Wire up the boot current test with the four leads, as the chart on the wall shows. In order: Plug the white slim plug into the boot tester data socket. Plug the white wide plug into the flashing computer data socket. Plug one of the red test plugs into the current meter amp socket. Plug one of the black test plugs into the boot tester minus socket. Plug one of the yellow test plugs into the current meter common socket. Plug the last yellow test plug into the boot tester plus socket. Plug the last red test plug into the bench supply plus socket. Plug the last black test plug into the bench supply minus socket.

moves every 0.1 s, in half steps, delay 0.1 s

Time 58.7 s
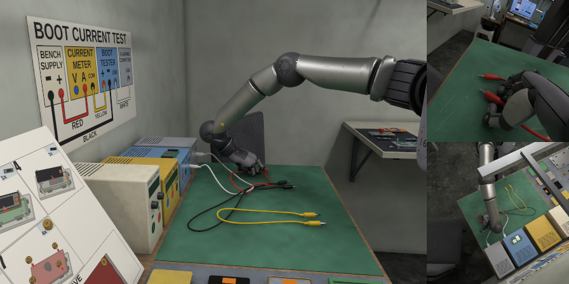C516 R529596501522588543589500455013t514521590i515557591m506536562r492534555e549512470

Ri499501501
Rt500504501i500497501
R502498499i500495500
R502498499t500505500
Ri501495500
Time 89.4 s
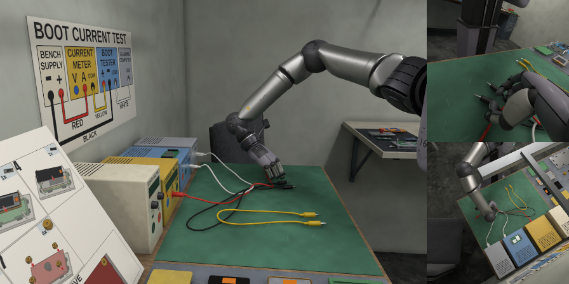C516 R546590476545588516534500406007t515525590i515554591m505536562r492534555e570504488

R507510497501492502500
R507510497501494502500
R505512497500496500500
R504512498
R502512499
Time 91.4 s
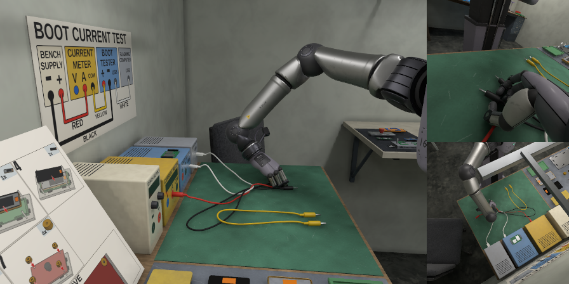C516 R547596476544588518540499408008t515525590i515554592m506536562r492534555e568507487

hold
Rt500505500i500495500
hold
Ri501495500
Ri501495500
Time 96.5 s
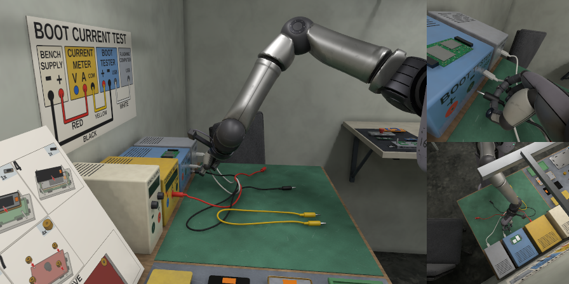C516 R489586474452588507516500599001t514529591i517546592m506538553r491537547e551491464

R496496500499516485500
R492496497498520481500
R491496495498520481500
R492498497498514486500
R491498500
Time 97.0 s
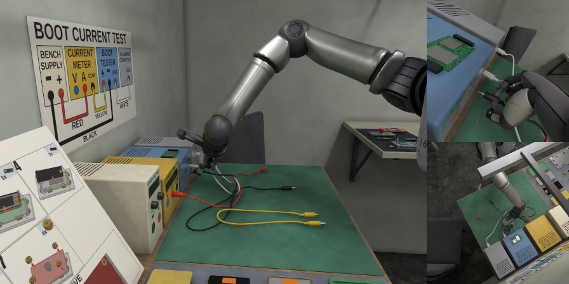C516 R488586474465593512528499596001t514529591i517546592m506538553r491537547e548494461

R487498500
R487498500
R490498498
R495496498501500502500
Rt503514493i501487492
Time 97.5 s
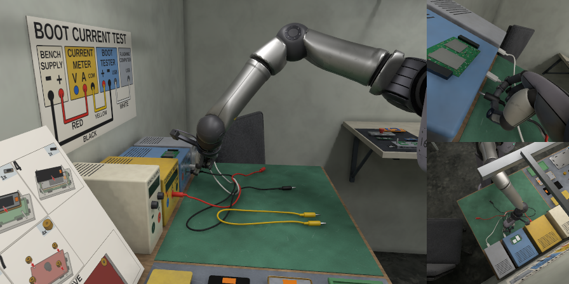C516 R486585474466593512529499596001t513529591i517547592m506538553r491537547e547495460

Rt504516491i502485490r500499500
Rt504518490i502483489
Rt505520488i504481486
R508500498t506522486i505480484
R516500497
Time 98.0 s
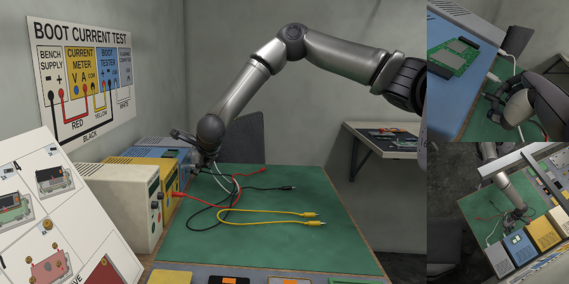C516 R486585474466593512529499596001t512529591i516546592m506538553r491536547e547495460

R522500496t505520487i505481485
R521496497t503516491i503485490m500500499r500501499
R514496498t502511494i502489493
R508498498
R504498498
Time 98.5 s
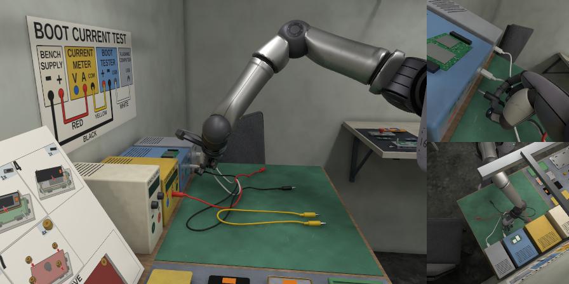C516 R489585474465593512529499596001t514529591i517546592m506538552r491537546e549493461

Rm500500501
hold
hold
R496498500503492510500
R491500500502484519500
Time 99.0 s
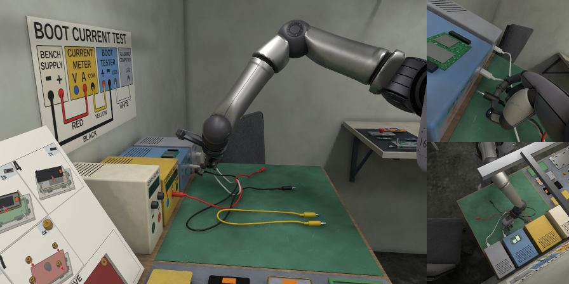C516 R489586474464593512528499596001t514529591i517546592m506538553r491537546e549493461

R488500499502486517500
R488500499
R487498500
R485498501
hold
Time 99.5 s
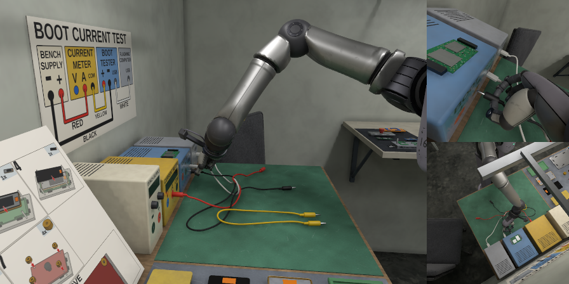C516 R486586474457590510522500597001t513529591i517546592m506538553r491537546e549493461

R495496498t503513494i501488493r500499501
Rt503515492i501486491
Rt503514493i502487492
Rt502512494i502489493
R499498498
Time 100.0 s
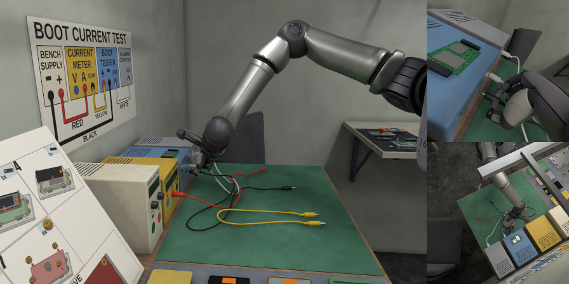C516 R485586474457590510522500597001t513529591i515546592m506538553r491536547e549494461

R495498498
R488498497t502513493i501487492
R482498495t503516491i501485490
R478498495501498502500t504518490i502483488
R479500497t504520488i503482486
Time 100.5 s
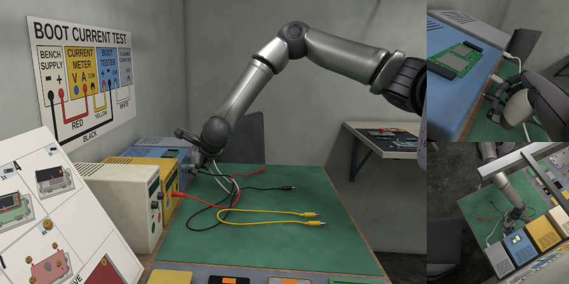C516 R483586474457590510523500597000t512529591i516547592m506538553r491536547e548495460

R479498497t505521486i504480484
R479498497t506523485i505478482
hold
R494498496
R501498497t507522485
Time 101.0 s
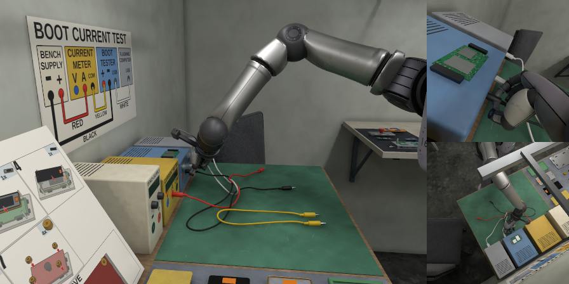C516 R482586474456589510523500597000t511530590i515547592m506538553r491536547e547496460

R503500496
hold
hold
hold
Rt503512493i503487492
Rt499500500i500499500
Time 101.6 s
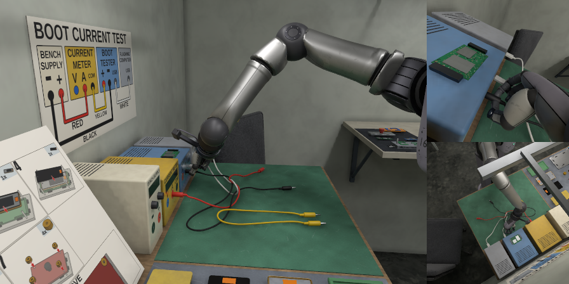C516 R482586474456589510522500598000t512530591i516547592m506538553r491536547e548495460

Rt500498500i500501500
Rt500497500i500503500
Rt500497499i500503499
Rt500492500i499509499m500499502r500499502
Rt501493501i498511499m500499506r500499504
